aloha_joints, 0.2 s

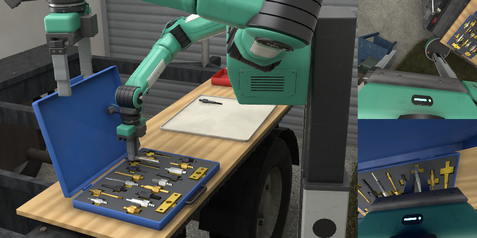R joints 64 38 -100 105 -118 71 -88, 482 -156 55, 0 0 -100, -33 -94 0, 16. L joints 24 111 -7 107 114 -101 13, 389 560 550, 0 0 -100, 0 -100 0, 110. Torso joints 861. Base. Camera 64 1437 827, 15 -92 -37, -99 -15 -4
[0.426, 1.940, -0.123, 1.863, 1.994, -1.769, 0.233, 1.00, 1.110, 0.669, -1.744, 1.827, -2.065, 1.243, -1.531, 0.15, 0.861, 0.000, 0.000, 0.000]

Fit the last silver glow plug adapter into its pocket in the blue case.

[0.426, 1.940, -0.123, 1.863, 1.994, -1.769, 0.233, 1.00, 1.103, 0.667, -1.747, 1.819, -2.070, 1.236, -1.533, 0.00, 0.861, 0.000, 0.000, 0.000]
